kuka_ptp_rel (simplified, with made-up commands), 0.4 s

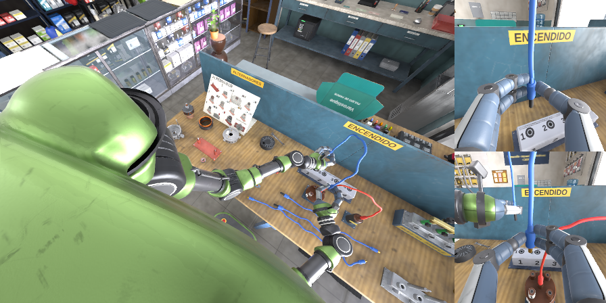R joints 22 -19 103 87 -67 -6, 529 -228 275, 100 8 -5, 8 -99 8, 9, tips 0 -14 145, 12 13 146, -12 12 146. L joints -29 19 68 75 -32 15, 703 -155 283, 93 -32 -18, -34 -94 -7, 6, tips 0 14 143, 12 -8 145, -12 -10 146. Torso joints 838. Base. Camera 85 38 975, 38 29 -88, 61 -79 0

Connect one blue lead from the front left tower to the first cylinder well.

R: PTP_REL {A1 -0.10, A2 0.33, A3 -1.56, A4 0.53, A5 0.15, A6 -1.33}
R: GRIP(0.0)
L: PTP_REL {A1 -0.03, A2 0.26, A3 -1.56, A4 2.06, A5 0.34, A6 -2.41}
L: GRIP(0.0)
SET_torso({t1 -34.1})
